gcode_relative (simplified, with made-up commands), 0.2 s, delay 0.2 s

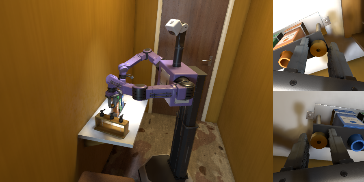R 402 -337 144, 0 0 -100, 7 100 0, 37. L 512 -69 145, 0 0 -100, 84 54 0, 37. Base. Camera 581 1222 879, -18 -89 -43, -98 17 5

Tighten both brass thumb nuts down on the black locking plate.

T1 G91 G1 X0.0 Y0.0 Z0.0 A0.0 B0.0 C0.0 S0.0
T2 G91 G1 X0.0 Y-0.1 Z0.3 A0.0 B0.0 C0.1 S0.0
